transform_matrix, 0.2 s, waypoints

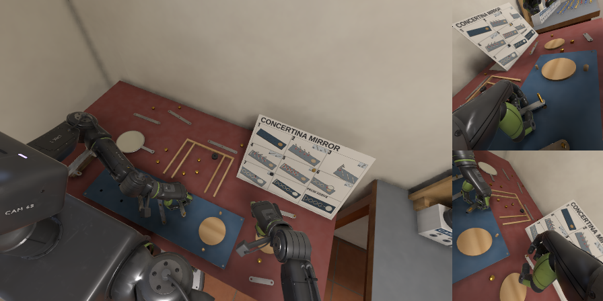R 290 -351 160, 0 0 -100, 81 58 0, 11, tips 17 29 106, 18 65 108, 7 43 74, -10 40 66, -22 39 60. L 265 -79 25, -10 -23 -97, -71 70 -9, 4, tips 17 -33 106, 18 -59 108, 6 -44 67, -10 -42 59, -22 -40 53. Base. Camera 77 -300 838, 52 18 -84, 41 -91 6
right matrix: -0.580 0.814 0.003 0.290 0.814 0.580 0.001 -0.351 -0.001 0.004 -1.000 0.160; gripper: 0.011; thumb: 0.017 0.029 0.106; index: 0.018 0.065 0.108; middle: 0.007 0.043 0.074; ring: -0.010 0.040 0.066; little: -0.022 0.039 0.060
left matrix: -0.699 -0.708 -0.104 0.265 -0.676 0.701 -0.226 -0.079 0.233 -0.088 -0.969 0.025; gripper: 0.004; thumb: 0.017 -0.033 0.106; index: 0.018 -0.059 0.108; middle: 0.006 -0.044 0.067; ring: -0.010 -0.042 0.059; little: -0.022 -0.040 0.053
base: 0.000 0.000 0.000

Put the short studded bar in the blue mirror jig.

right matrix: -0.580 0.814 0.003 0.290 0.814 0.580 0.001 -0.351 -0.001 0.003 -1.000 0.160; index: 0.017 0.065 0.108; little: -0.021 0.039 0.059
left matrix: -0.695 -0.709 -0.120 0.265 -0.665 0.697 -0.270 -0.080 0.275 -0.107 -0.955 0.024; gripper: 0.001; index: 0.019 -0.055 0.106; ring: -0.010 -0.041 0.060; little: -0.021 -0.040 0.054
